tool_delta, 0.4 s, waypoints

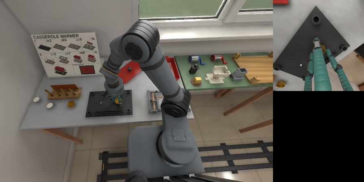R -119 690 354, 0 100 0, 100 0 -2, 56. Base. Head -4 58. Camera 1519, 0 85 53, 100 0 0

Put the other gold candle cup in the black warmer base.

R500498473500500492508 E500500
